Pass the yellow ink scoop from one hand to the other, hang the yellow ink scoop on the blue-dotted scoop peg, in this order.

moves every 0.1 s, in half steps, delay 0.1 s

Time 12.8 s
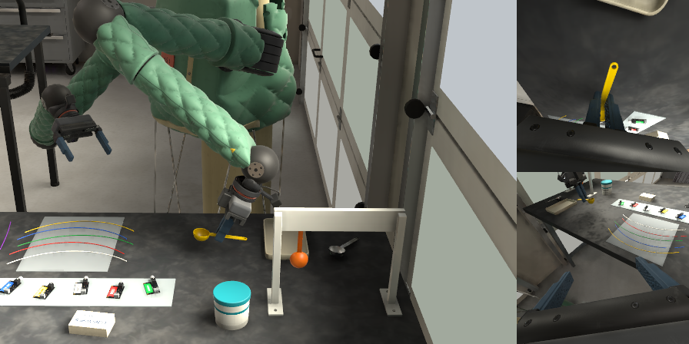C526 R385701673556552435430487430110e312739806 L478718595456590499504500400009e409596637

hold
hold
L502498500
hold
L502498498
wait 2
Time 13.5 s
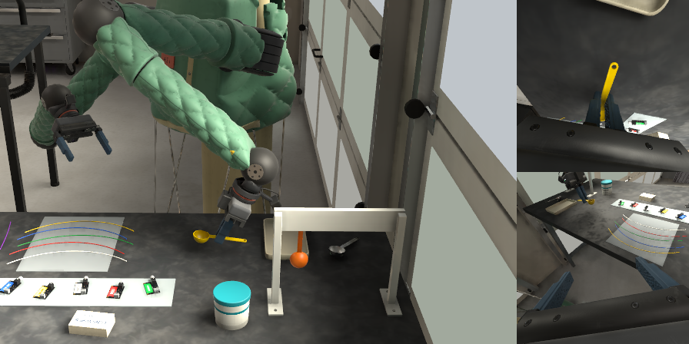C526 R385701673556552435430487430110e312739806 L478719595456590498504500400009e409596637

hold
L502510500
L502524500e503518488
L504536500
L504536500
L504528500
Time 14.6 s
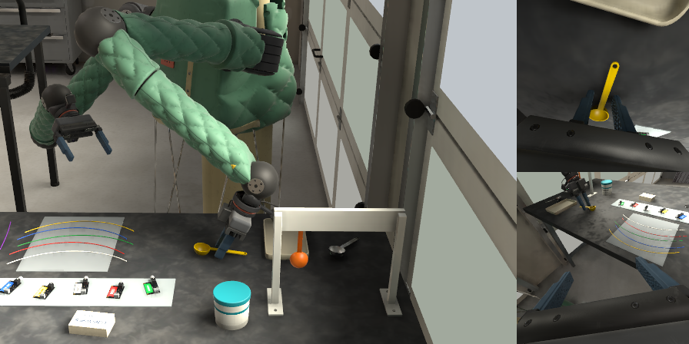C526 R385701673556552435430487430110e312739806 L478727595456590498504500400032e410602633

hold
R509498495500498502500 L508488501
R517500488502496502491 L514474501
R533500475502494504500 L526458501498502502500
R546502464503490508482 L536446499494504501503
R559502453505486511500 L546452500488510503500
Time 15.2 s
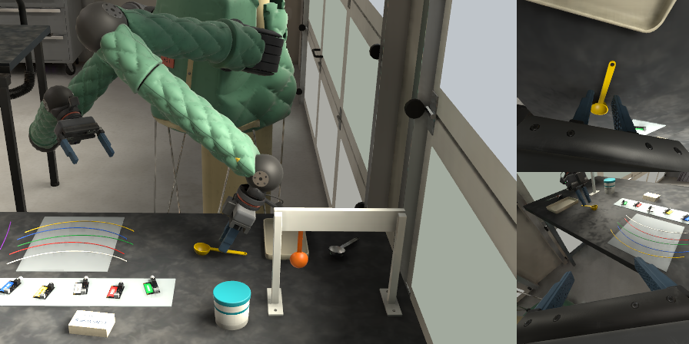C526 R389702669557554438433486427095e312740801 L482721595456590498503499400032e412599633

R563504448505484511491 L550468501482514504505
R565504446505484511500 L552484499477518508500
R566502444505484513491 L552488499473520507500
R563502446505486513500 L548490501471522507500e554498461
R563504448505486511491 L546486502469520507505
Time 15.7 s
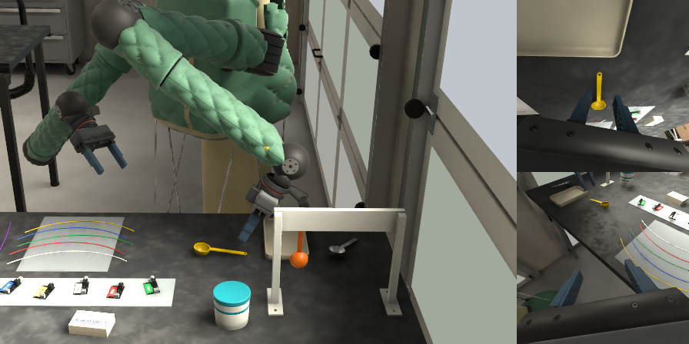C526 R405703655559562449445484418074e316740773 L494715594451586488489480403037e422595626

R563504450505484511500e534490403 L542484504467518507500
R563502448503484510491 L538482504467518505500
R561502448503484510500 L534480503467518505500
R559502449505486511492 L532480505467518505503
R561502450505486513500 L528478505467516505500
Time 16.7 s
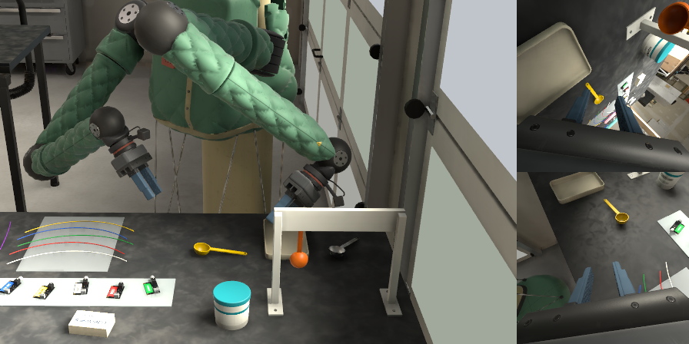C526 R438707626556577471474484405035e334729724 L511706595435564459467428439045e449592611

R535498471503492506500 L509476507474508503500e573452495
R521498486502494504500 L505484507484506502500e547474496
R509498493 Le522486498
L498494504
R498498502 L498496502500500500500
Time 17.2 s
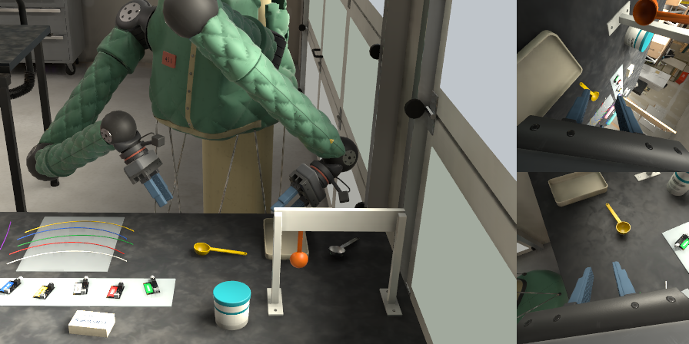C526 R444707620555580477481485403035e340724713 L513702596431555453467418453045e464582610

L500496502
hold
hold
R502494504 L500496504
R499494506 L497496506
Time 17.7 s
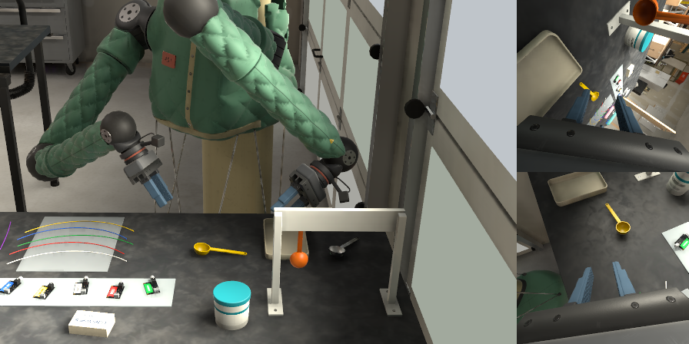C526 R444707619555580476481485403035e340724713 L513702596431555453467418453045e465582610

L497496506
hold
hold
R511498495500498502500
R522498482502494504497
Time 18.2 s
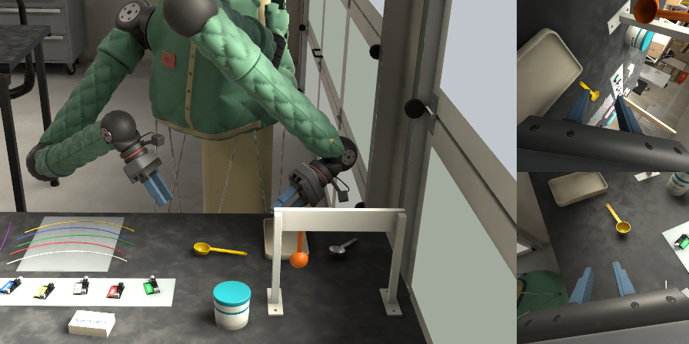C526 R444707620555580476480485403035e340724713 L513702596431555453467418453045e464582610

R541500466503490506500
R555502451503486510500
R568502442505484513500e568454424
R570502438505482513500e576450423
R568502440505482513500e575448429
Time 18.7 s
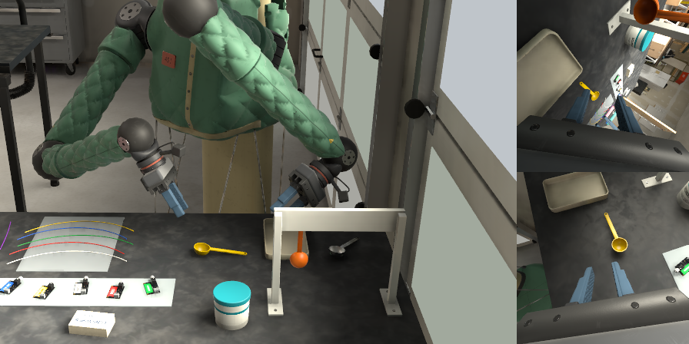C526 R458708607550585486493488401032e350716700 L513702596431555453467418453045e464582610

R559500447503484512500e570448436
R544498462503490508500
R528500477502494504500 L498496504
hold
R502496500
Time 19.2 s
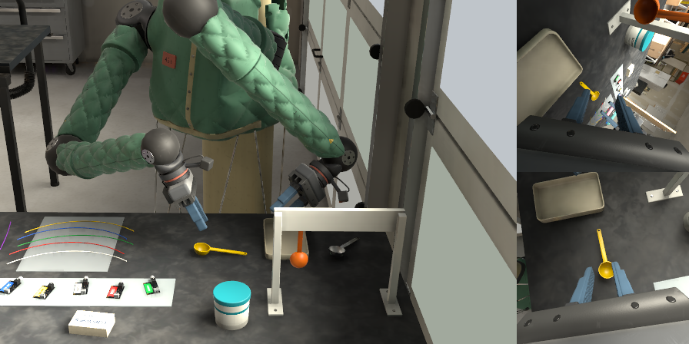C526 R470710596544589494505491400032e365705686 L513702596431555453467418453045e464581610

hold
hold
R508512501
R518530500500498500500
R528548499
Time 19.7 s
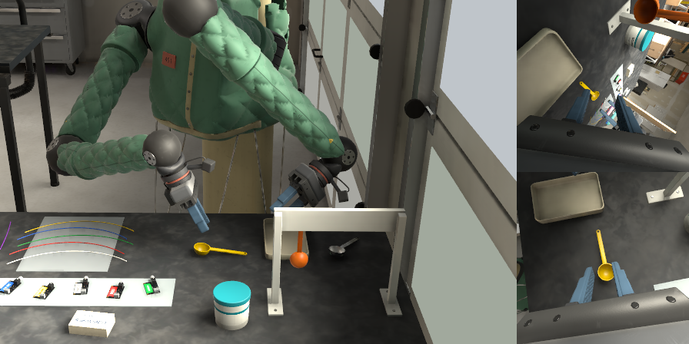C526 R471712596545589494505491401032e366705686 L513702596431555453467418453045e464581610

R532560497
R530556497e534522505 L502496504
R524542498e530518503
R516526502e520510502
R508514503e512504499 L498496502
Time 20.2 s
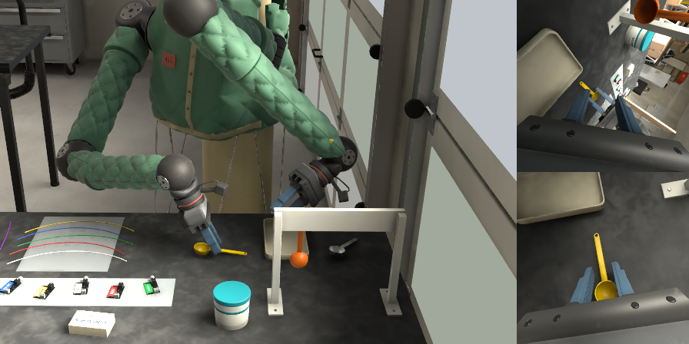C526 R479725594545589495506491401032e372709687 L513702596431555453467418453045e464581610

Re510502499 L498496502
hold
hold
R500496502500500502468
hold
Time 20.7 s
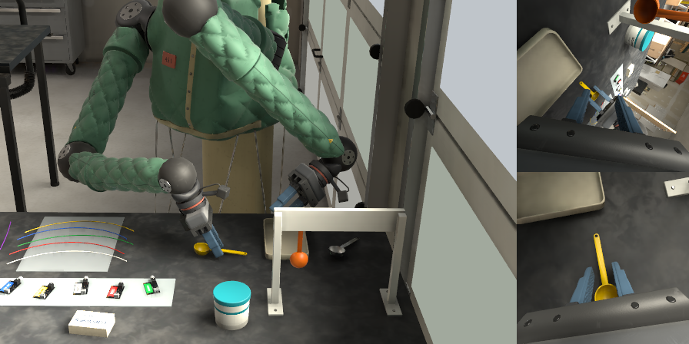C526 R479727595544589494506491401032e372710687 L513702596431555453467418453045e464581610

hold
hold
hold
hold
R496486504 L502494504496502500500e514496499
R490470503 L502488504490502499500e532484501
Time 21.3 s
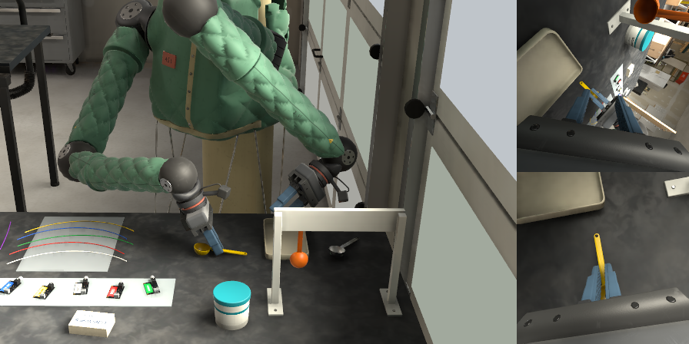C526 R479727594544590495506491401009e373710687 L513702596431555453467418454045e464581610

R483446504500500496500 L503482506482504500500e552470501
R481430508503500494500 L503476508476506502500e556474499
R489428511509502487500 L503472508470508501500e566474500
R501432514516504479500 L501470510468508501500e578464506
R507436515521506474500 L499468510468508501500e595454513
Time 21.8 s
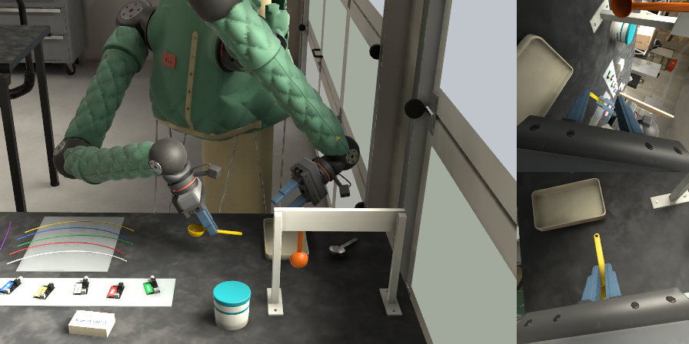C526 R476712596550587498504495400009e370707686 L513698597428544446465410473045e477573611

R511440515521506470500 L499468512468508503500e597458515
R513442515523506470500e504500498 L495466512468506503500e597464517
R513442515525506470500e498492496 L493466511468506503500e601468520
R511444515525506470500 L491464511468506503500e600470522
R513446515525508470500 L491466513467506505500e604478524
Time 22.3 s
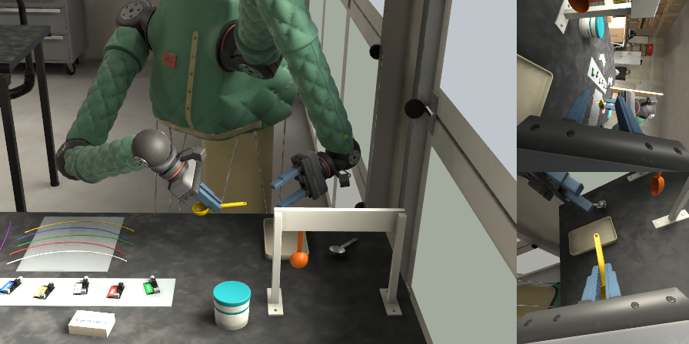C526 R479697599571570510499515401009e371708686 L512690599424525440467406502045e503561616

R515446515525508470500e522518506 L489464515467506505500e604482528
R515448515525506470500e502502500 L489462515467504505500e601486532
R511450513525506472500e504504502 L485462515469504505500e601490532
R511450513527508472500e504506502 L483462514467504507500e599498532
R513452513527508472500e500504502 L483462514467504507500e578506522
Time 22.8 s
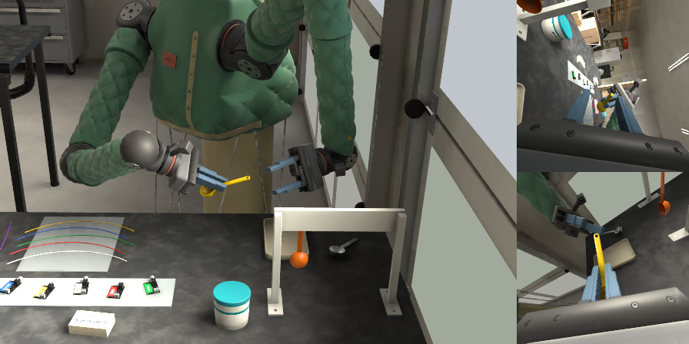C526 R482684602587545518500538407009e373712688 L509681602421504439472409531045e530555625

R511454513527506472500e509512507 L482462516467504507500e576510523
R511456511529506473500e525524510 L478460518467504507500e586510526
R513460513529506473500e519522510 L480460518469504507500e570516521
R511458511527506474500e505512509 L480460516471502507500
R507462511524506476500e509516509 L478464516473502507500
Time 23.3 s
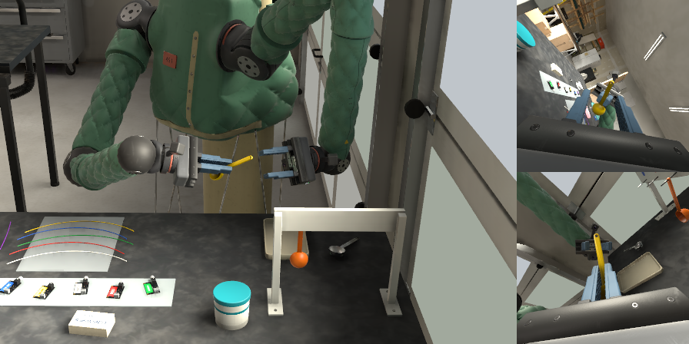C526 R486673605596518521506559420009e374716691 L504671606420482443478420557045e550555633

R505472507520504482500 L483474512479502506500
R506482505513504489500 L491484509488502503500
R504488504507502495500
L500494504496500502500
L500496504
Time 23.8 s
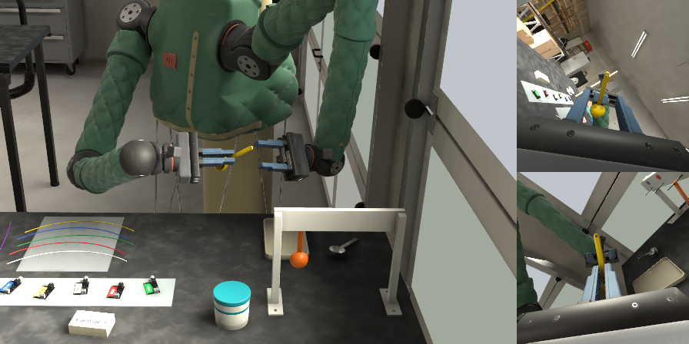C526 R487668605598504519511568428009e376720693 L501667608420472447482428567045e554556634

R500498504 L500496504500500500500
L496496502
L480490494500502500500
L465486485498504502500
L454480475496506504500
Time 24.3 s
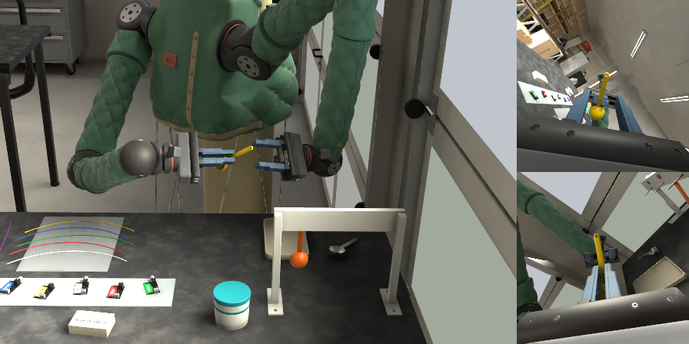C526 R487668606598504519511568428009e376720693 L499666606420471448483428567045e554556634

L449478471
L456480476
L469484485
hold
hold
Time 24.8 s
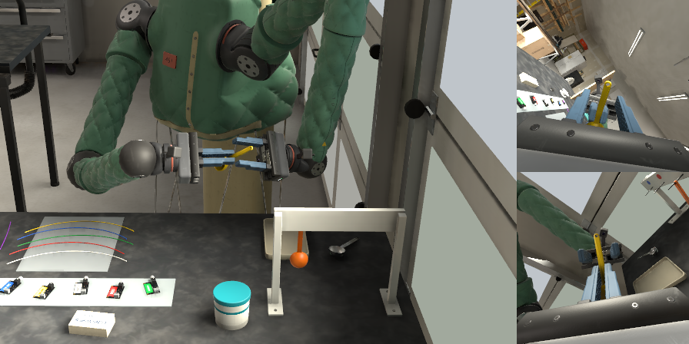C526 R487668606598504519512568428009e376720693 L488662600419469450485429569045e551554634

hold
L500498504500500500460
L498496504500500500460
L498496502500500500464
hold
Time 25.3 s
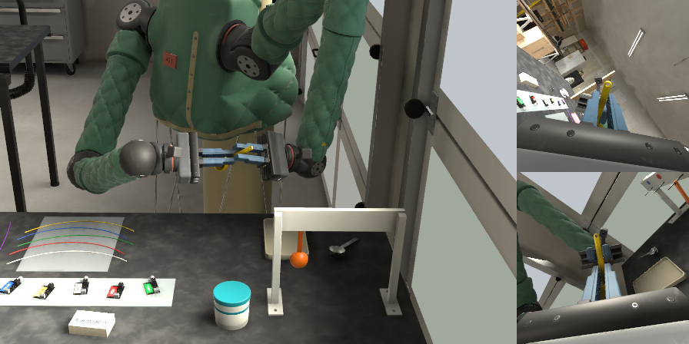C526 R487668606598504519511568428009e376720693 L488662600419469450485429569009e551554634

hold
L500496504
hold
hold
R500496502500500500531
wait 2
R500498504
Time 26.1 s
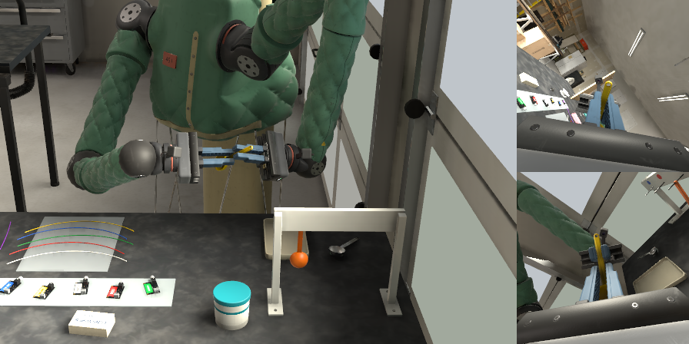C526 R487668606598504520512568428013e376720693 L488662600419469450485429569009e551554634

hold
hold
R496496502
R488496501
R472494497 L506498501498498498500
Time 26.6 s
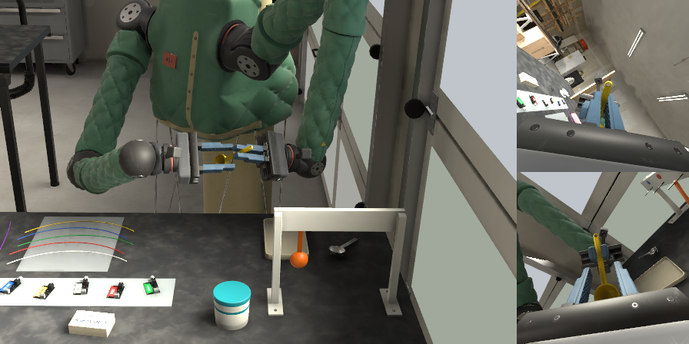C526 R487668605598504519512568428040e376720693 L488662600419469450485429569009e551554634

R456494494 L515502495499496494500
R441494490 L529508487499490488500
R429494489 L546516478498482480500
R429494489 L561522472499476474500
R435494490 L567524468499474474500
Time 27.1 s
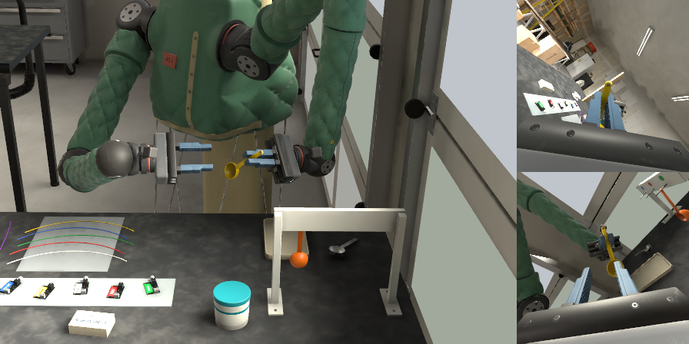C526 R472668603598504519511568428040e369719695 L496665596421477443471432568009e548552635

R450494493 L569524469499472472500
R466496495 L574524467497472472500e487500493
R482496500 L574524467497472472500e489502491
L574524467499472472500e487504489
L574524467499472470500e483506486
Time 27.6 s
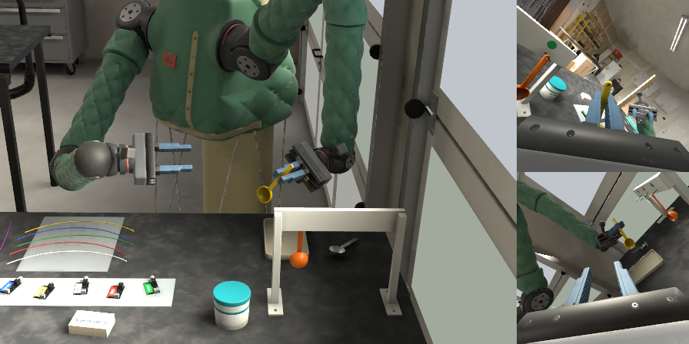C526 R463667601598504519511568428040e363718695 L515673586434494426440445558009e544550635

L571522469497472472500
L569522469497472472500
L573522469499472472500e452520461
L573522471499472472500e436526452
R498496502 L573522469497472472500
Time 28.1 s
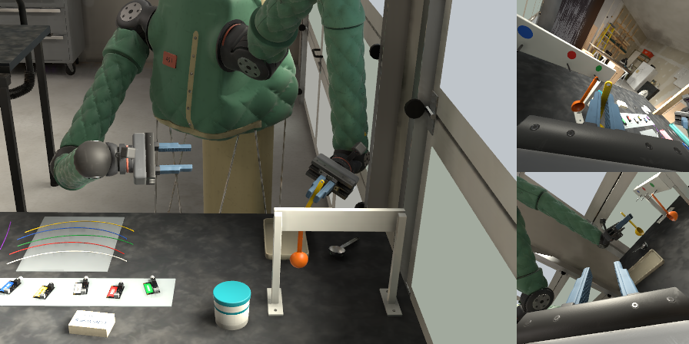C526 R463667601598504519511568428040e363718696 L532679578451506413418463543009e537550631

L575522469497470472500
L575520471499472472500e486528475
R502496504 L575520471499472472500e488528475
L571520473497472472500e493532473
L560516478498476476500e487530473
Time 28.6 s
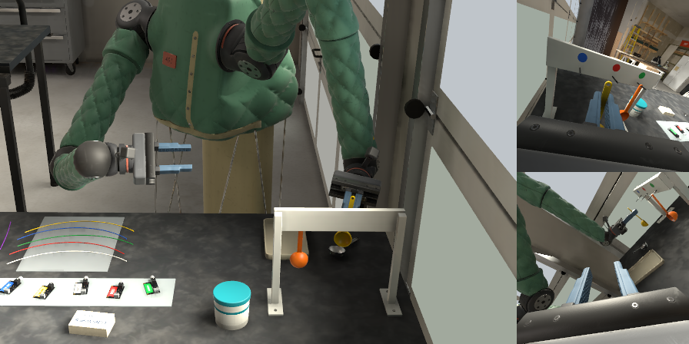C526 R463667601598504519512568428040e363718695 L554686568480514403402490519009e529556624

L542510486500484484500e475530469
L523504492499490492500e474526473
L508500499
hold
hold
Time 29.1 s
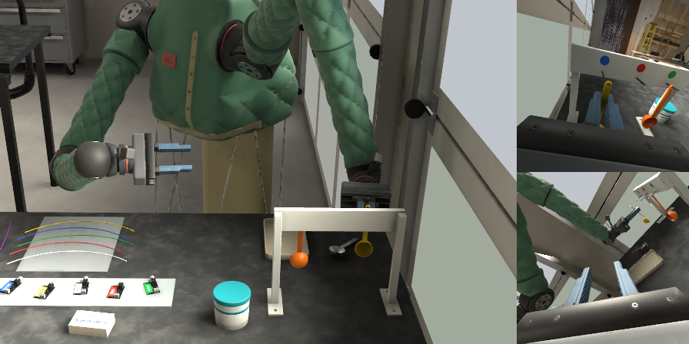C526 R463667601598504519512568428040e363718695 L561688565492514401400500508009e525560619

L500496504
L500498500
L501498492
L502498484
L504498480
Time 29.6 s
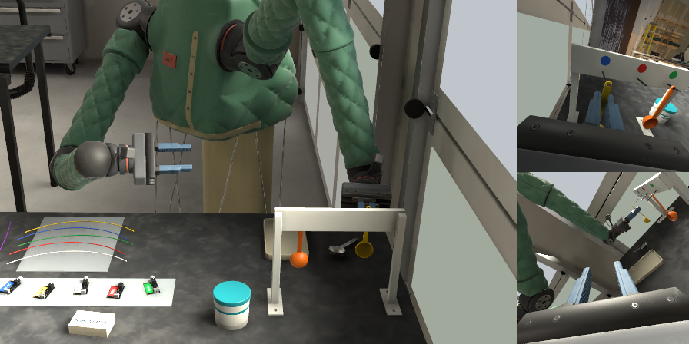C526 R463667601598504519512568428040e363718695 L562688564491514401400500509009e525561619

L504500480
L502500484
L499498486
L499496486e503510494
L502496484e505510494
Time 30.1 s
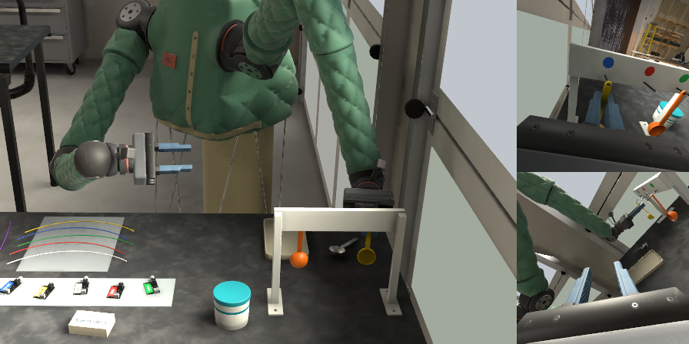C526 R463667601598504519512568428040e363718695 L562689558491514401400500509009e524562618

L502498482e503516490
L502500484e501514490
L501500490500500498500e501514490
L500498496
hold
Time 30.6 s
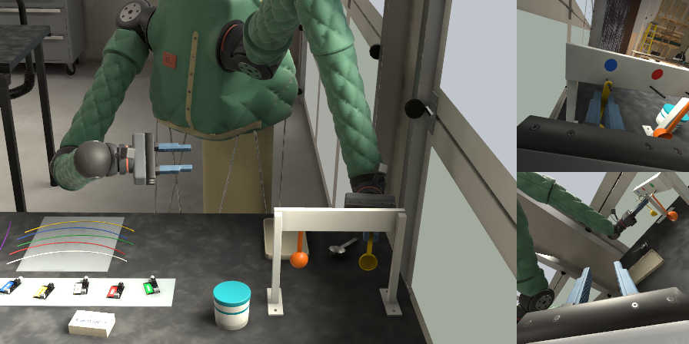C526 R463667601598504519512568428040e363718695 L562690554491515401400501509009e525563618

L500496502
hold
hold
L500496502500500500531
hold
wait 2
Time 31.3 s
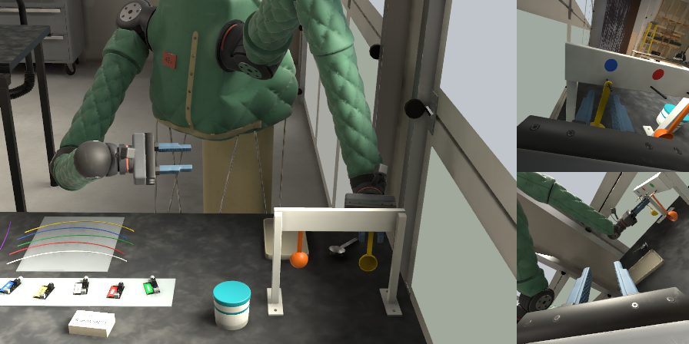C526 R463667601598504519512568428040e363718695 L562690553491515401400501509038e524563618

hold
hold
L499494512
L501492528
L501488552e506500501
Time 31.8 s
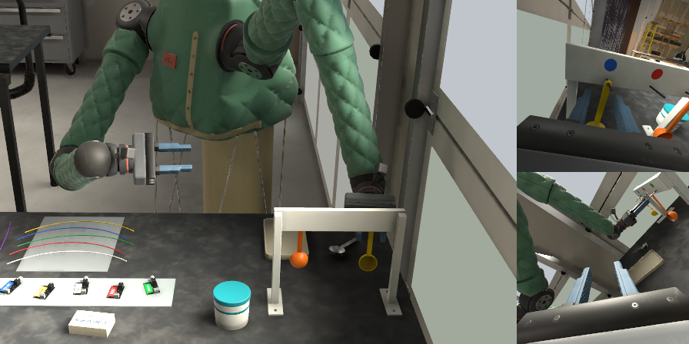C526 R463667601598504519512568428040e363718695 L562690555491515401400501509040e524562618

L501480576e507494507
L497474594e503488508
L492470604e499488510
L491470594e499488508
L493476568e500494504
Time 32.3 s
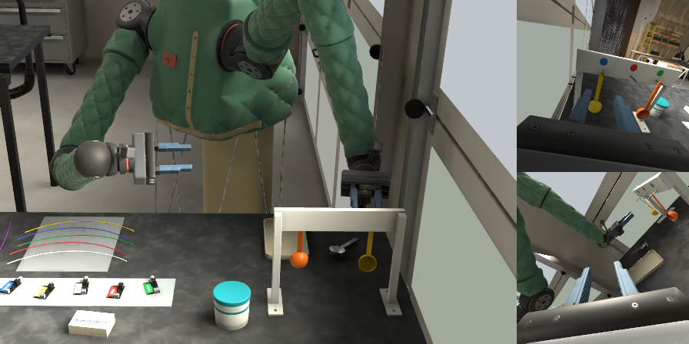C526 R463667601598504519512568428040e363718695 L562685574492515401400501508040e525558621

L496486542
R500498502 L498494520
hold
hold
hold
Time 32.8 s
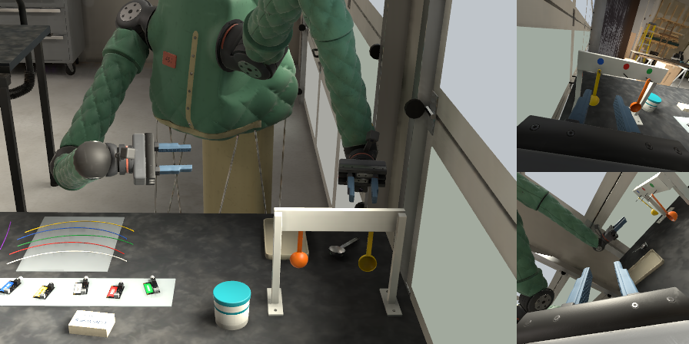C526 R463667601598504519512568428040e363718695 L561682583492515401400501509040e524556622

hold
hold
L500496502
hold
hold
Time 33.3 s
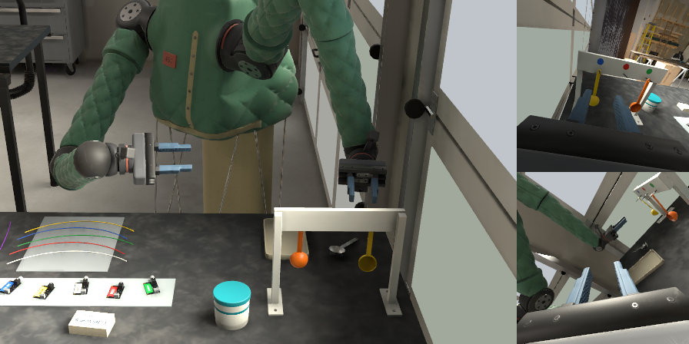C526 R463667601598504519512568428040e363718695 L561682583491515401400501509040e524556622

hold
